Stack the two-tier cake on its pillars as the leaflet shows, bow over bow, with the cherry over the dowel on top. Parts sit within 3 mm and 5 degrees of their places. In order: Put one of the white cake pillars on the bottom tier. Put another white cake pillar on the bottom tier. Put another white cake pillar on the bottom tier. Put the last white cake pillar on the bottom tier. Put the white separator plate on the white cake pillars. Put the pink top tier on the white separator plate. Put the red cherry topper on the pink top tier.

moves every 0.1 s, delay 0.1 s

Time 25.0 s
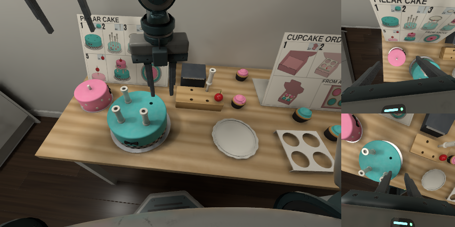C554 R502586337500600500600500508046e585500332 L417563382500600499600500508128e379509307

R557499545
R558500545
R558500546e543517491
R558500546e539516490
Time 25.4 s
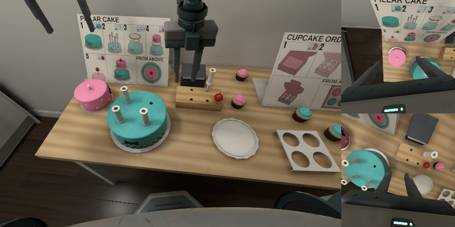C554 R519586351500600499600500508046e602506329 L417563382500600500600500508128e379509307

R558500545e534516490
R554503542e529517492
R547507537e522516495
R535508527
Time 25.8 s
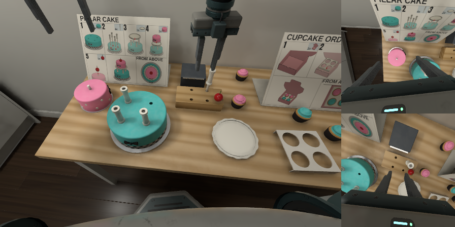C554 R537587366499600499600501508046e613511326 L417563382500600499600500508128e379509307

R520505515
hold
hold
R501499500
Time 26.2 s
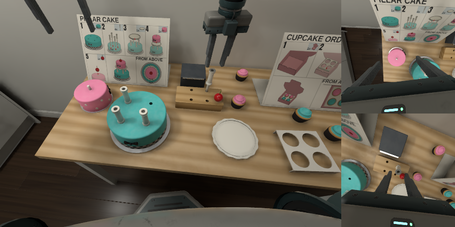C554 R544589371500600500600500508046e615513325 L417563382500600499600500508128e379509307

hold
R500501500
R500512500
R499524500
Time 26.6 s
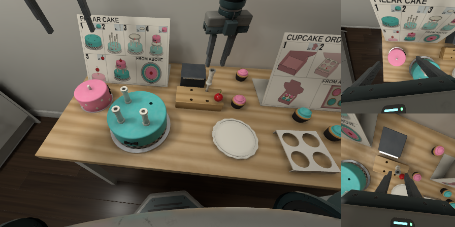C554 R544590372500600500600500508046e615514325 L417563382500600499600500508128e379509307

R500528500
R500524500
R500515499
R500507499
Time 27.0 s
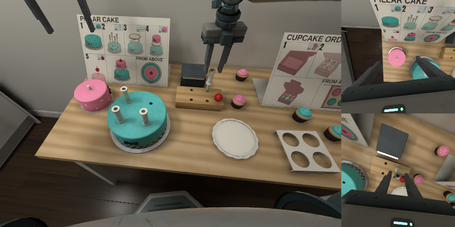C554 R544599372500600500600500508046e615518327 L417563382500600499600500508128e379509307

hold
hold
hold
R500499499500500500460
R500499499500500500460
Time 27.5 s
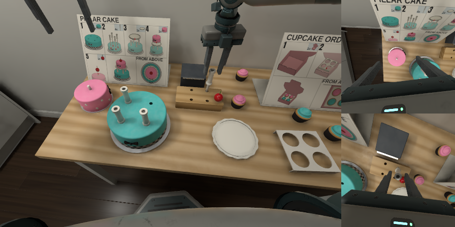C554 R544599372500600500600500508046e615518327 L417563382500600499600500508128e379509307

R500499499500500500466
hold
R500496499
R500483499
R500467499e497484495
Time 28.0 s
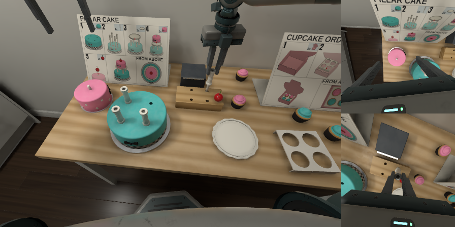C554 R544599372500600500600500508025e615518327 L417563382500600499600500508128e379509307

R500452498e496478493
R497443497e493473492
R489441493e488472494
R478443488e481471497
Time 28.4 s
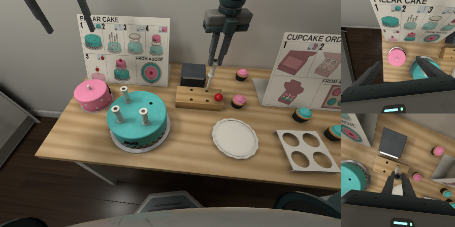C554 R543583372500600500600500508025e614509324 L417563382500600499600500508128e379509307

R464455481e473474502
R453468475e467477505
R445482471e462481509
R441492469e459484510
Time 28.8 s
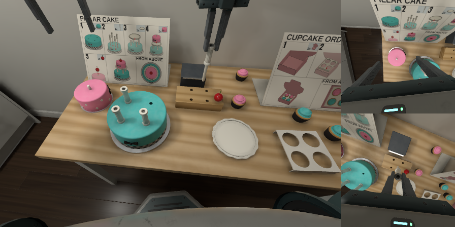C554 R531569366500600500600500508025e604500325 L417563382500600499600500508128e379509307

R440497469e457487511
R440499468e455489511
R440500468e453490510
R440500468e451490508
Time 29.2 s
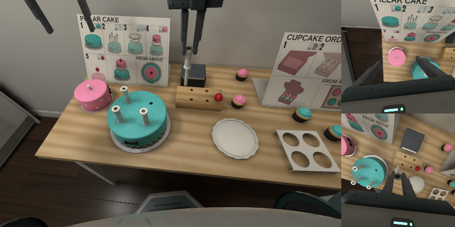C554 R511568356501600500600499508025e589495328 L417563382500600499600500508128e379509307

R440500468e449491506
R442501469e449493505
R450505474e455497505
R461510479
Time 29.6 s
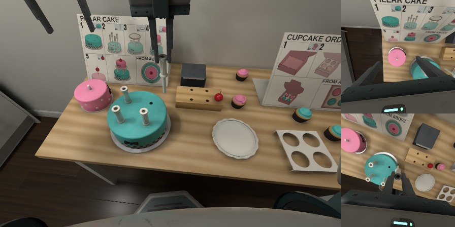C554 R491569346501600500600499508025e572492329 L417563382500600499600500508128e379509307

R477509486
R490505493
hold
hold
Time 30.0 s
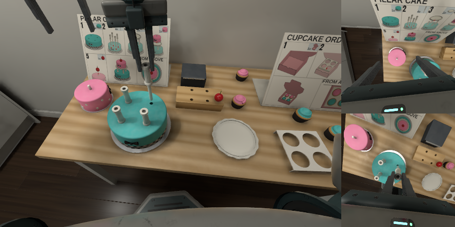C554 R483571342501600500600500508025e567492330 L418563382500600499600500508128e380509307

hold
hold
R501508500
R501517500
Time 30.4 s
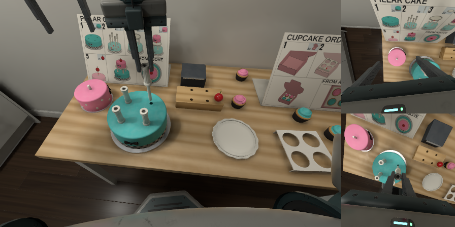C554 R483572342500600500600500508025e567493330 L417563382500600499600500508128e379509307

R501525500
R501528500
R501534499e497516509
R501540498e496518510
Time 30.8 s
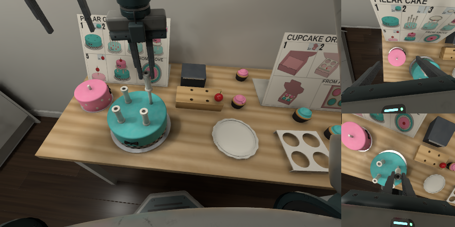C554 R483581342500600500600500508025e566497333 L417563382500600499600500508128e379509307

R501541498e495519511
R501539498e495520511
R501530499
R501521499
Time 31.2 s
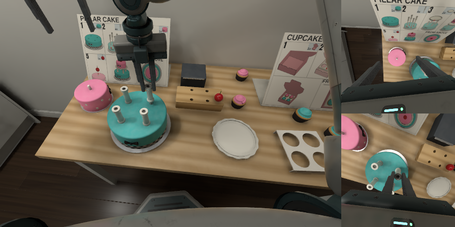C554 R483595342500600500600500508025e564502336 L417563382500600499600500508128e379509307

R501511499
hold
hold
hold
R501501499500500500521
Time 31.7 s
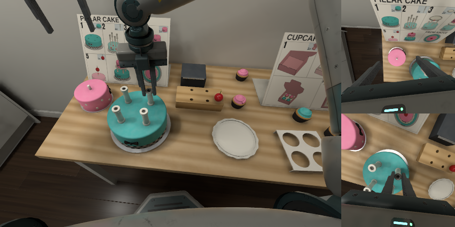C554 R483597342500600500600500508025e564504337 L417563382500600499600500508128e379509307

hold
hold
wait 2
R501499499
R501489498 L501500499501498501500
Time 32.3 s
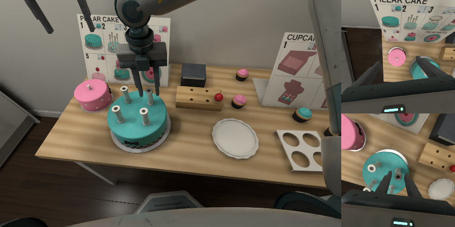C554 R483598342500600500600500508046e564504337 L417563382500600499600500508128e379509307

R502471498 L500504498502493502500
R512466497500503499500 L499509498503488503500
R531475494501508496500e521481489 L497513497504483505500
R548495490500512494500e527486490 L495516495504480506500
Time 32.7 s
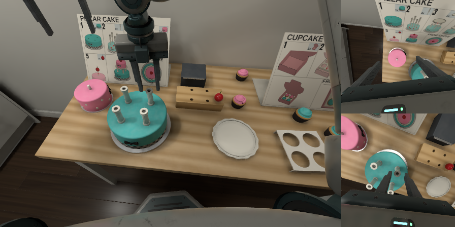C554 R487590341502600500600498505046e568500335 L417566382497600502598503519128e378509306

R559513488500514492500 L494517494504479506500
R562527487499515491500 L492517491504478507500
R561534487499516490500 L490517489504478507500
R559537487498517490500e523510502 L488517486503478507500
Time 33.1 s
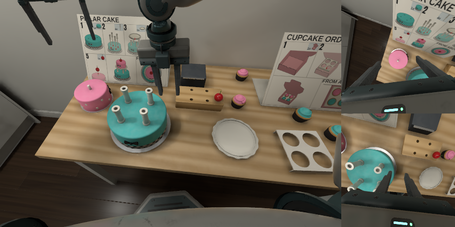C554 R506596338511599499599489488046e578498333 L414572380488599505590509544128e376509305

R558539486498517490500e521513503 L487517484503478507500
R557540486498516491500e521515503 L487516482502478508500
R557541486497516491500e521520505 L487516479502478508500
R556542487497516491500e521521505 L488515477501478508500
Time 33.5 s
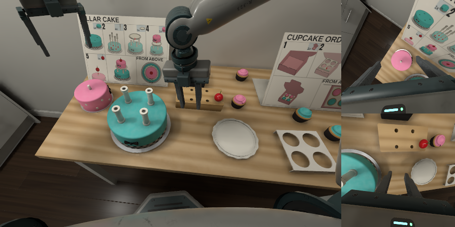C554 R525610333521598493593478470046e585503333 L409578374478598503574514565128e374509303

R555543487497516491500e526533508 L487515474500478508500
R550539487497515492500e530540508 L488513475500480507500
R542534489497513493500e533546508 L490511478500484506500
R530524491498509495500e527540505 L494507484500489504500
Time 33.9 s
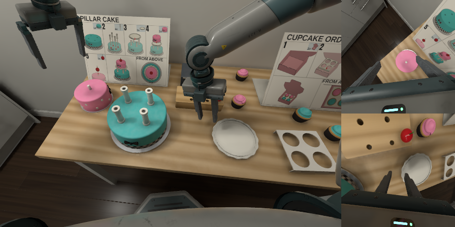C554 R542624330528595485584468455046e595514336 L405583367470595498556519581128e372509301

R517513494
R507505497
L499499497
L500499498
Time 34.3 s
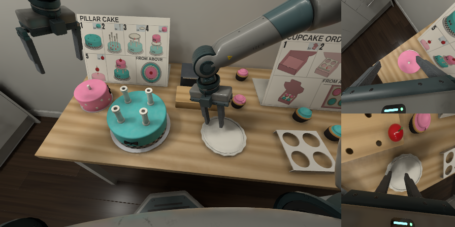C554 R546627328529594483581466452046e599520336 L404584364468595496551520584128e372509301

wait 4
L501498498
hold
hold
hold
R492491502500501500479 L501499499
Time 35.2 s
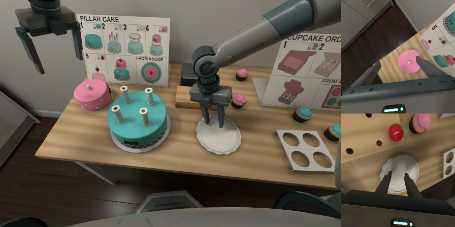C554 R546627328529594483581466452046e599520336 L404583364468595496551521583128e372509301

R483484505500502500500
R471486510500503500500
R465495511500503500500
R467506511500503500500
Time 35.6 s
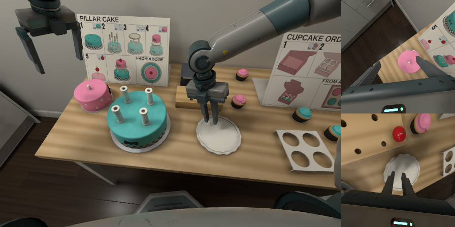C554 R539623331529594482580466450025e593519338 L404583364468595496551521583128e372509301

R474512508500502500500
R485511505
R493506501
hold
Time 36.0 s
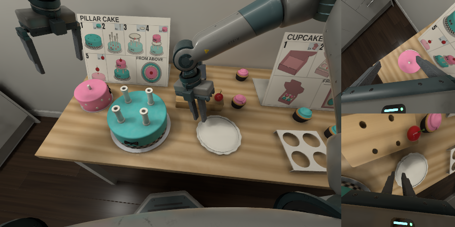C554 R531627333529594481578465449025e586522341 L404583364468595496551521583128e372509301

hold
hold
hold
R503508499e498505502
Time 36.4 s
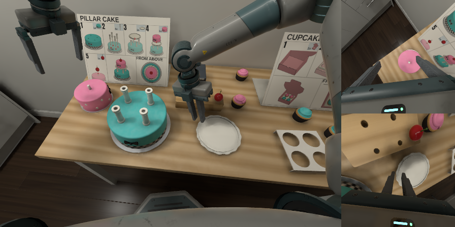C554 R531627333529594481579466448025e586522341 L404583364468595496551521583128e372509301

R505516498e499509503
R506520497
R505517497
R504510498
